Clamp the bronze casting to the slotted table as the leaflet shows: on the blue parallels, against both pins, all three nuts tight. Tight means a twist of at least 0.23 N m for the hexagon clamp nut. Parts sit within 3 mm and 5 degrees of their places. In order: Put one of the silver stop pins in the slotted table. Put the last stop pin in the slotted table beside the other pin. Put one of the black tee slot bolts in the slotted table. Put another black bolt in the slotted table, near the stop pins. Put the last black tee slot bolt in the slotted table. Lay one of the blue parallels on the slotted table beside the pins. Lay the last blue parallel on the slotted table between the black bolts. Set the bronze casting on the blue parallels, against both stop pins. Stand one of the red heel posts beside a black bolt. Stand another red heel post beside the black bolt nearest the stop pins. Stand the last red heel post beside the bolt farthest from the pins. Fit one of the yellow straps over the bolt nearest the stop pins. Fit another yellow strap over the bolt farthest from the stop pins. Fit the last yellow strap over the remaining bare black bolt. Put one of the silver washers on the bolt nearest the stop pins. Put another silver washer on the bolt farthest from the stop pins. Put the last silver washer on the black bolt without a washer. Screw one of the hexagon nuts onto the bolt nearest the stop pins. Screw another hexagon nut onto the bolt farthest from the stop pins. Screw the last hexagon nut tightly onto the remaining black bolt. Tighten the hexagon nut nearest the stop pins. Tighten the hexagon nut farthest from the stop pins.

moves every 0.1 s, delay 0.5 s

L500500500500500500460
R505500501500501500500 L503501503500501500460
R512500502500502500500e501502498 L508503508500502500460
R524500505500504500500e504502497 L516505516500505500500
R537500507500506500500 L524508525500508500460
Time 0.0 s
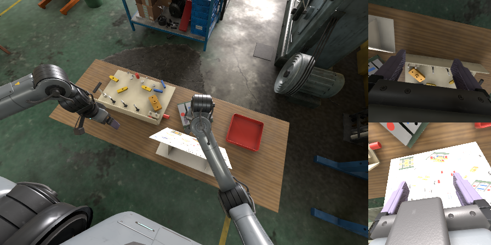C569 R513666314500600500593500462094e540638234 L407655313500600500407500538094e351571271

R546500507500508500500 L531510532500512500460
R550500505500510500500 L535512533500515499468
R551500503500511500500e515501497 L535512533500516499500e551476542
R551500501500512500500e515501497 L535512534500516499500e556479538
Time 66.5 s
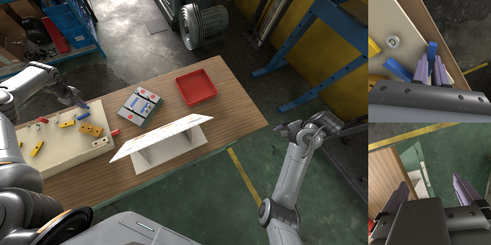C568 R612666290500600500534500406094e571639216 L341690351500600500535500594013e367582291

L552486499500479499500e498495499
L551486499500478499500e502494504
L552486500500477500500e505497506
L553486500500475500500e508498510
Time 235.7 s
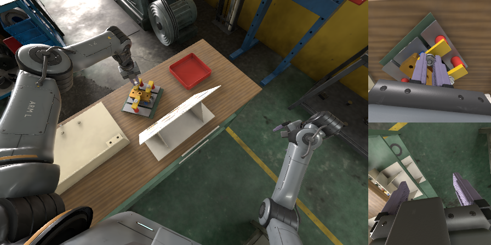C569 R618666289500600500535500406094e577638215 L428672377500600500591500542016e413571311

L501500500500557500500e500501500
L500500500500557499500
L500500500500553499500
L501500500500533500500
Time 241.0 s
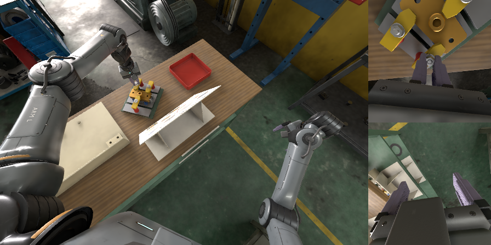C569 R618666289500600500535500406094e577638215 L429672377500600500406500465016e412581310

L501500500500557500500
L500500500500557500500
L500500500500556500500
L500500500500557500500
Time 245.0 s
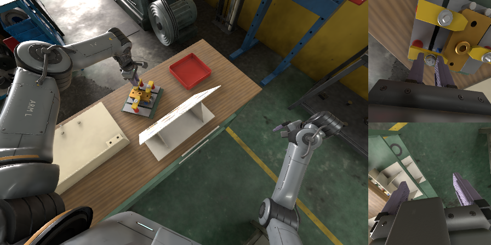C569 R618666289500600500535500406094e577639215 L429673377500600500485500401025e413569311

L500500500500443500500
L500500500500443500500
L500500500500443500500
L500501500500443500500
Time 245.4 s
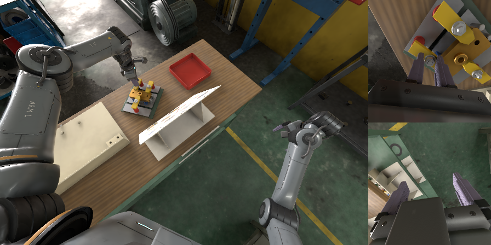C569 R618666289500600500535500406094e577639215 L429673377500600500522500402025e412572311

L500501500500444500500
L500500500500444500500
L500500500500443500500
L500500500500443500500
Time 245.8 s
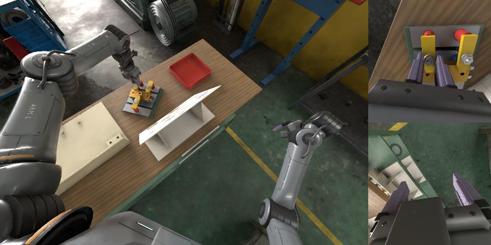C569 R618666289500600500535500406094e577639215 L429673377500600500593500464025e412576310

L500500500500443500500e500501499
L500500500500444500500
L500500500500444500500e500500500
L500500499500443500500
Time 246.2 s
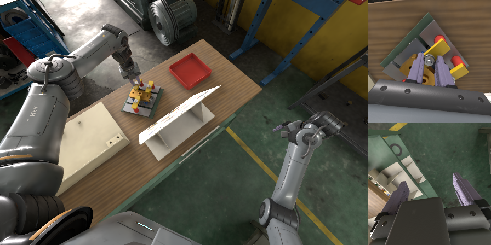C569 R618666289500600500535500406094e577639215 L429673377500600500588500548025e412580310

L500499500500443500500e499498499
L499500500500443500500
L500500500500443500500e500499500
L500501499500443500500
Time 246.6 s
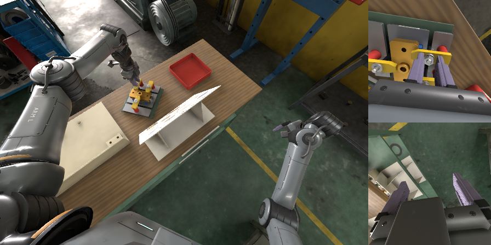C569 R618666289500600500535500406094e577638215 L429673377500600500520500598025e413582310

L500500500500443500500e501500500
L500500500500443499500
L501499501500444499500e500500499
L499501500500457500500
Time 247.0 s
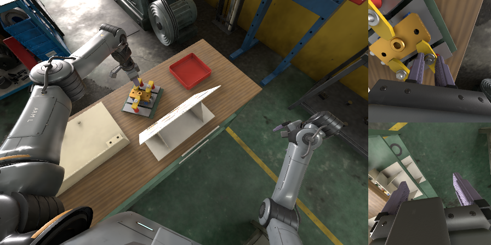C569 R618666289500600500535500406094e577638215 L429673377500600500447500585025e413582310

L500500500500479500500
hold
hold
hold
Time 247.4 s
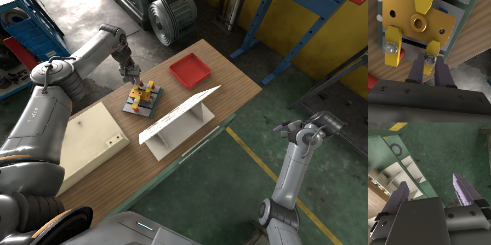C569 R618666289500600500535500406094e577638215 L429673377500600500400500502025e412582310

L500500501500500500475
hold
L501499500
hold
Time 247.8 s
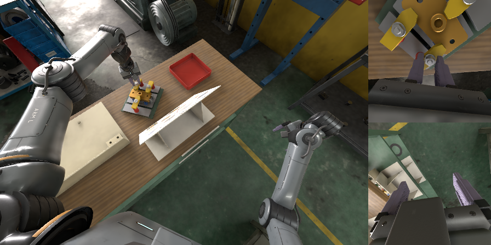C569 R618666289500600500535500406094e577639215 L429673377500600500407500463025e412583309

L500500500
hold
hold
hold
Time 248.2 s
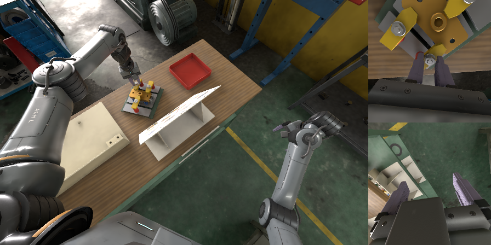C569 R618666289500600500535500406094e577639215 L429673377500600500407500463025e413583310

L500500500500513500500e499494501
L500500500500537500500
L500500500500552500500
L500500500501556500500
L500500500501556500500
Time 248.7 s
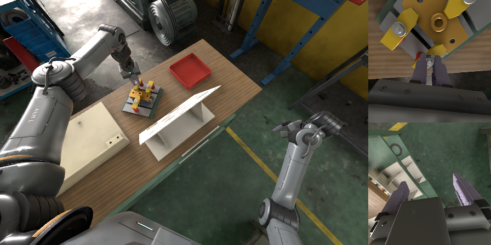C569 R618666289500600500535500406094e577639215 L429673377500600500407500463016e413583310

L500500500500557500500
L501500501500557501500e502489501
L501500501501557500500
L500500500501557500500
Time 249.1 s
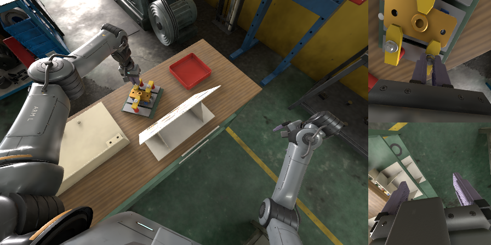C569 R618666289500600500535500406094e577638215 L429673377500600499402501520016e413580310

L500500500501556500500
L500500501500556500500
L500500501500557500500
L500500501501557500500e499497500
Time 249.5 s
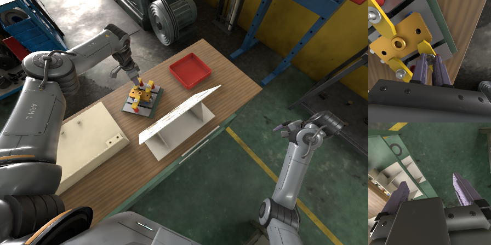C569 R622668291500600500535500407094e582641217 L433674379500600499453501588016e417578312

L500500500501557500500
L500500501501557500500e498500501
L500500501500557500500
L500500501500557500500e500501500
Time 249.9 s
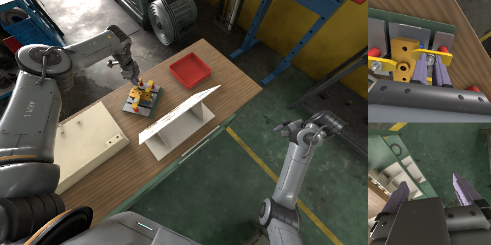C569 R622667291500600500535500407094e582641217 L433674379500600499537501593016e417574313

L500500501500557499500
L500500501500556499500e498501498
L501500501501557500500e497502499
L500501500501557500500
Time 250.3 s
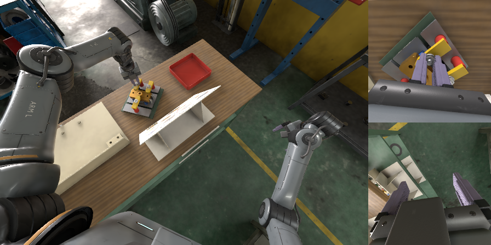C569 R618666289500600500535500406094e577639215 L429673377500600500595501531016e413572311

L500500500500557499500e498499499
L500500501500557500500
L500500501500557500500
L500500500500544500500
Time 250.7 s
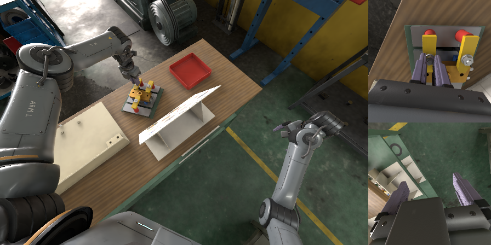C569 R622668291500600500535500407094e582641217 L433675379500600500585500448016e417573313

L500500500500521500500
hold
hold
hold
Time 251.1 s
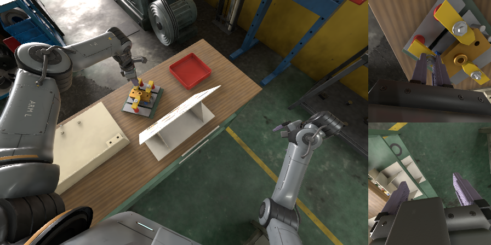C569 R618666289500600500535500406094e577638215 L429673377500600500515500401016e413570311

hold
hold
hold
hold
L500500500500500500515
